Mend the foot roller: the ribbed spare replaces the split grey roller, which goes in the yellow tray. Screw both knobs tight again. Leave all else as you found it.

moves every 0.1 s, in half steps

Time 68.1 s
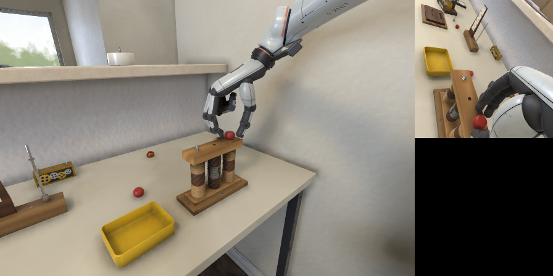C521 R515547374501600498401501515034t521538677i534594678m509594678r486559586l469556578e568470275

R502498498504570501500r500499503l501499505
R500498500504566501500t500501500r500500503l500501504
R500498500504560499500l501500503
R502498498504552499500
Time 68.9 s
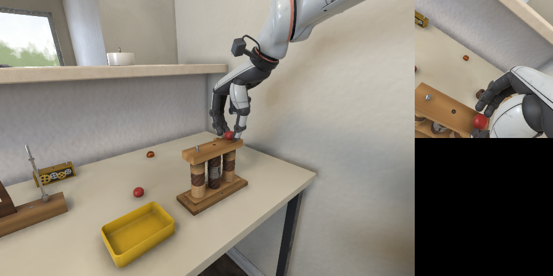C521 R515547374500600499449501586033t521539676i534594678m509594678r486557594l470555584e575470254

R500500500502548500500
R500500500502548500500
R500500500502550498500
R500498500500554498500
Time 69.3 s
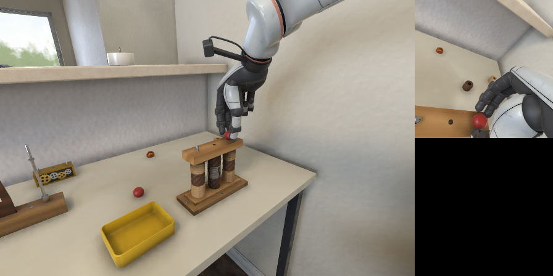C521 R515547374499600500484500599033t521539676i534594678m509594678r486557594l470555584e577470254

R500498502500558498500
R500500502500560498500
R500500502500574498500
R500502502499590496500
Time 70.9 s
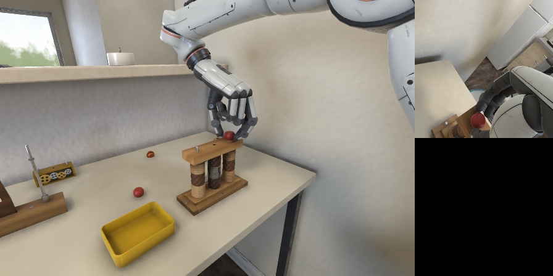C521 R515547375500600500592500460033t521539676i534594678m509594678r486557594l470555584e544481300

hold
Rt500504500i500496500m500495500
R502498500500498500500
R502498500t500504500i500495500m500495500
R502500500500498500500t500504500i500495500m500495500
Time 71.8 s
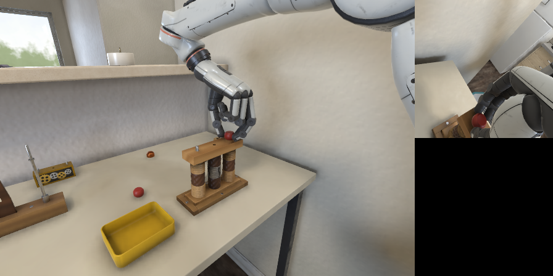C521 R515548375500600499595500469023t521543677i534588678m509587678r486557593l470555584e544481299

R501496496502432500500t502518495i499492497m500493497r500500496
R503496496502414500500t501516495r500500496l501501496
R504494498502406500500t500516496i498492498r500500496l501501496
R504494499502404502500r500501496
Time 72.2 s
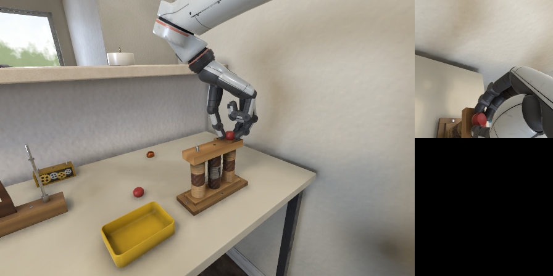C521 R515548375501600499596500528020t522545676i534588678m509586677r486557588l470556579e553473284

R502494500502402502500r500501496l500501497
R504494498502402502500t500516495i499491497r500501496l500501497
R504494498504402501500
R504494499504400501500m500493497r500501496l500501497
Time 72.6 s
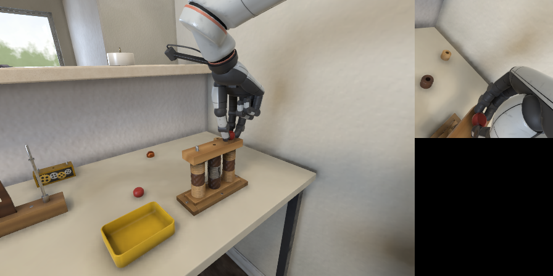C521 R515548375501600498559501581020t522545676i534588678m509586677r486558584l470557575e569469266

R504492499504412501500
R502492500502428504500
R502494500502438504500r499502499l500501499
R502494500502444502500
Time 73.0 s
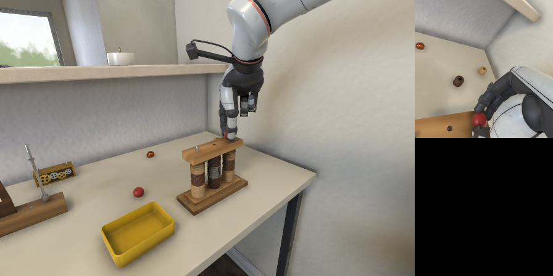C521 R515548375501600499495501600020t521546676i534588678m509586677r486559580l469558573e576470256

R502494500502448502500
R502494500502450502500r500502499
R502494500502452502500
R502494500501452504500
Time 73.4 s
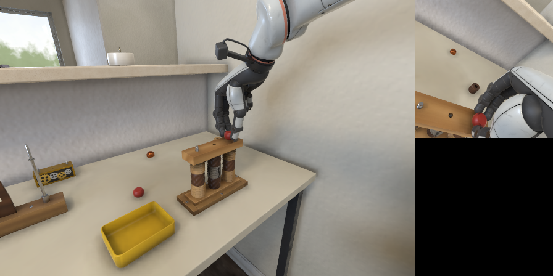C521 R515548375502600500457501590020t521546676i534588678m509586677r486561580l469559572e575470254

R502494502500452502500
R500494502500452502500
R500492500500450502500
R500492500500450502500
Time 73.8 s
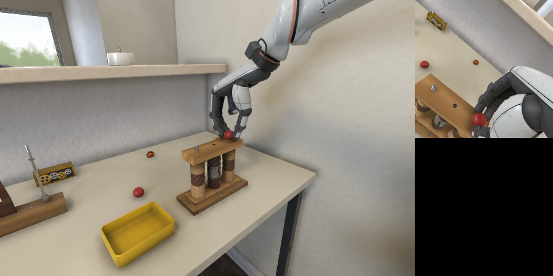C521 R515548375501600500427501569020t521546676i534588678m509586677r486561580l469559572e573469258

R500494500500446502500
R502494502498438502500
R502494502498432502500
R500496500498428500500
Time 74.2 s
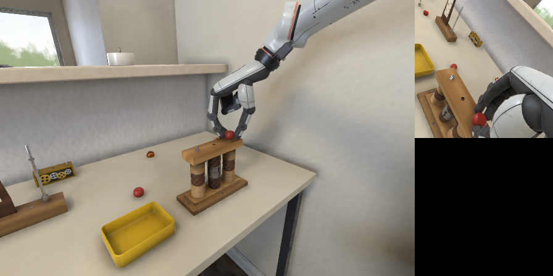C521 R515548375500600501404500529020t521546676i534588678m509586677r486561580l469559572e570469270

R500494500498422500500
R500496500498414500500
R500496500496412499500
R500496498496414499500
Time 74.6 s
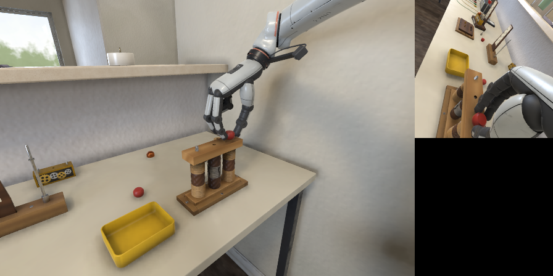C521 R515547375500600502406500467020t521546676i534588678m509586677r486561580l469559572e566473290

R500496498496426499500
R499496496496442499500
R501496496496464499500
hold
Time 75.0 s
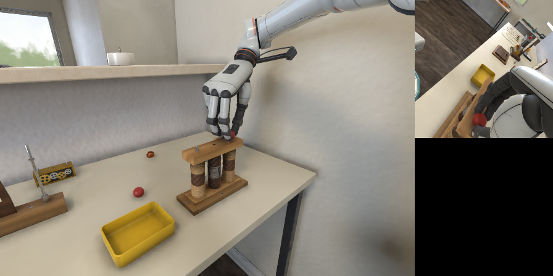C521 R515547375499600501429500429020t521545676i534588678m509586677r486561580l469559572e561478302

hold
hold
R499494496t500513496i499493498m500494497
R499494496500506500500t500506499i499497499m500498499
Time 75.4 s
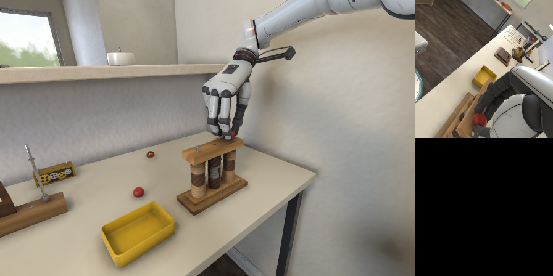C521 R515547375500600500430500429020t521545676i534587678m509586677r486561580l469559572e561479303

R501494496500524500500t500499500i500501500m500501500
R503494496500544500500m500501500
R501494496500566500500t501499500i500502500m500502500
R501496496502584500500t501500499i500503500m500502500
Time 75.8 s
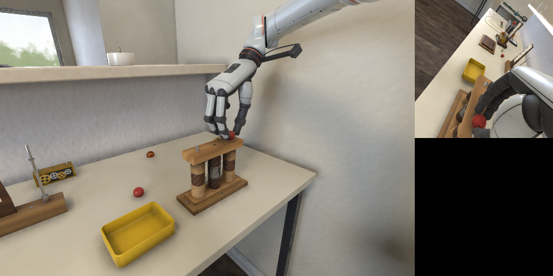C521 R515547375501600499411500454025t520542677i534589678m509588678r486561580l469559572e564475295

R501498496502588502500t501498499i500504500m500504500
R502496498502588502500
R502498498502584502500t501498500m500502500
R502498498504576501500m500502500r500499502l500499502
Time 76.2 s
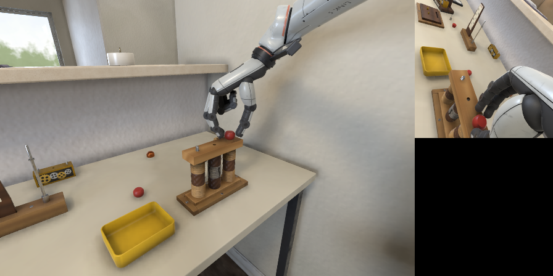C521 R515547375501600498402501518031t521540676i534592678m509592678r486561580l469559572e569470275

R502498498504570501500i500501500r500500505l501497508
R500496498504566501500r500498506l500499506
R500498498504558499500r500495506l501499503
R502500498504552499500r500497507l501498504
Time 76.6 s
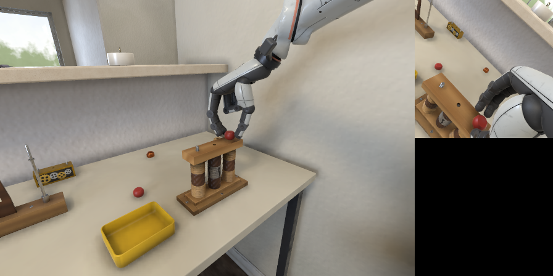C521 R515547375500600499422501562033t521539676i534593678m509593678r486558586l469557579e572469260

R502500500502550500500r500499507l501498504
R500498500502550500500l501499505
R500498500502548498500r500500503
R500500498502548498500
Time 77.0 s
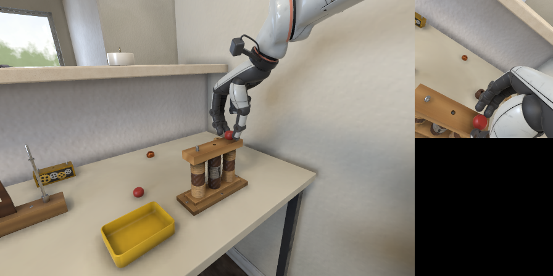C521 R515547375500600499450501587033t521539676i534593678m509593678r486557593l470555584e575470254

R500500500502548498500
R500500500502548498500
R500498500500550500500
R500500500500554500500
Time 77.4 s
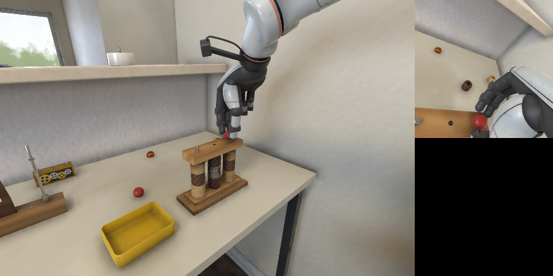C521 R515547375499600500486500599033t521539676i534593678m509593678r486557594l470555584e576470254

R502500502500558498500
R500500502499564496500
R500500502500580498500
R500502502500592498500
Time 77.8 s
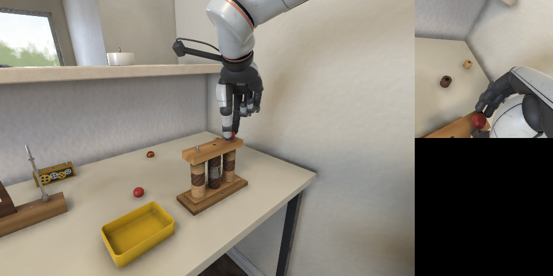C521 R515547375499600500536500593033t521539676i534593678m509593678r486557594l470555584e572469262

R500502502498598496500
R500502502498600496500
R500504500498600498500
R502504500496598499500
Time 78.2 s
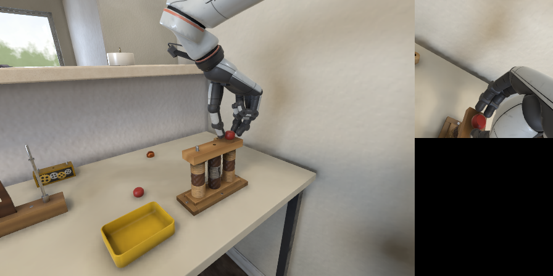C521 R515546375499600502590500543033t521539676i534593678m509593678r486557594l470555584e557471279

R502504500496594499500
R502504500496590499500
R502502500496580501500
R502502500496566501500
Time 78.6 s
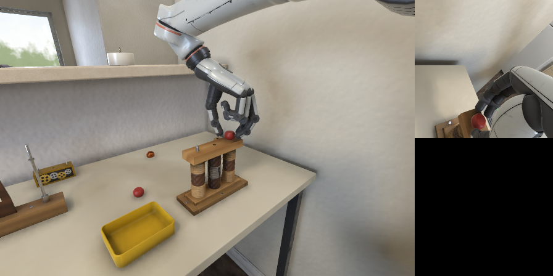C521 R515546375500600501597500477033t521539676i534593678m509593678r486557594l470555584e546479296

R502502498496540501500
R502504498498516500500
hold
R502500498
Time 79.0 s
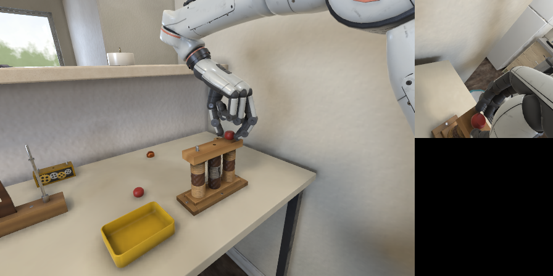C521 R515547375500600500592500460033t521539676i534593678m509593678r486557594l470555584e544482300

Rt500499500
Rt500503500i500496500m500495500
hold
R502500500500498500500i500496500
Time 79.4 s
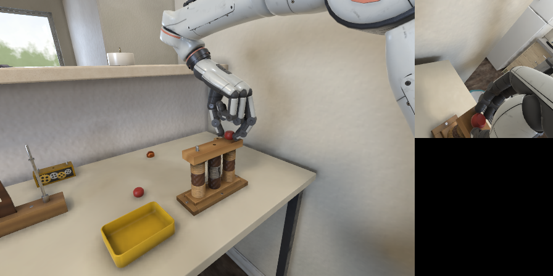C521 R515547375500600500592500460027t522541676i534590678m509589678r486557594l470555584e544482300

R502500500500496500500t500503500i500496500m500495500
Ri500496500
R502498498500498502500t500503500i500501500m499500500
R502498498500484500500i499498499m500499499r500500499
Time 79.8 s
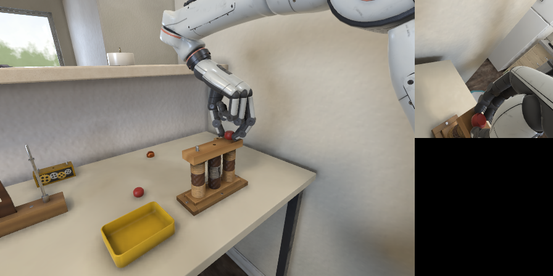C521 R515547375500600500593500463024t522543676i534589678m509587678r486557594l470555584e544481300

R500498498500464500500t501509498i499495499m500496498r500500496l500501497
R501498496500440500500t501515496i498491498m500492497l501501496
R503496496502420500500r500500496
R502496498502410500500t500516495i498491497m500492497r500500496l501501496
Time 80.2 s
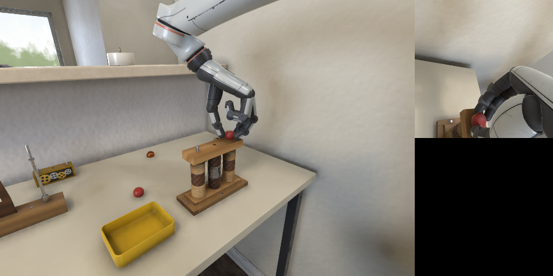C521 R515547375500600499600500504021t523544676i533587678m509585677r486557590l470556581e549476290

R502496498502406500500r500500496
R502494498502402502500r500501496l500501497
R502494498502400502500r499501496l500501497
R502494500504402501500
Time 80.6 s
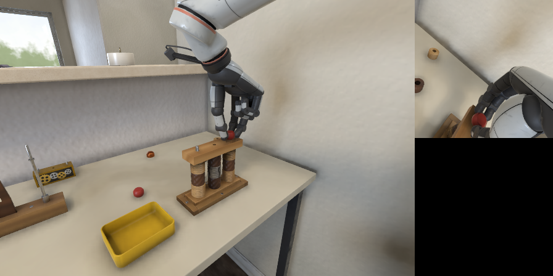C521 R515548375501600498565501576020t523545676i533587678m509586677r486558584l470558576e563470273

R502494498504402501500t499515496r499501496l500501497
R504494498502406502500
R502494500502422504500r500501497l500501497
R502494500504436503500r500502498
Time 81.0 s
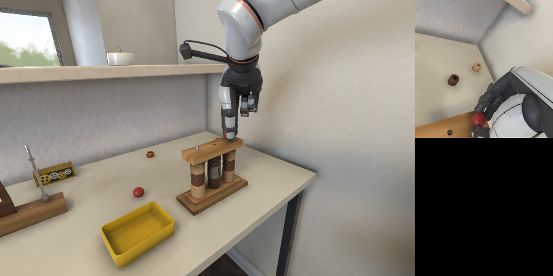C521 R515548375501600499505501600020t521545676i533587678m509586677r486558581l469559573e575469258

R502494498502442504500
R502494498502446502500
R502494500502450502500i499491498r500502499
R502494500502452504500
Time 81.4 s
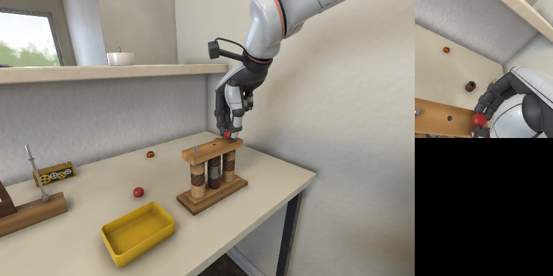C521 R515547375502600500465501594020t521545676i534587678m509586678r486561579l469559572e576470254

R502494500501452504500
R502496500500452502500
R500496502500452502500
R500494500500450502500
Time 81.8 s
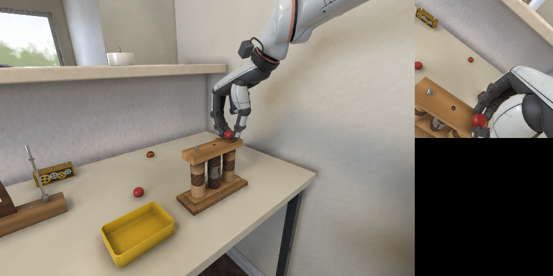C521 R515547375501600500437501578020t521545676i534587678m509586678r486561579l469559572e574469256

R500494500500450502500
R500494500500448502500
R500496502500442502500
R502496502498436500500
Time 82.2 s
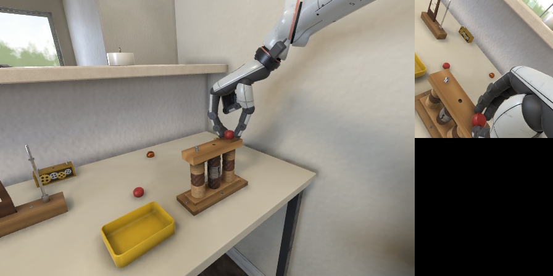C521 R515547375500600501409500540020t521545676i534587678m509586678r486561579l469559572e571469264

R502496500498430500500
R500496500498424500500
R500496500498418500500
R500498498498414500500
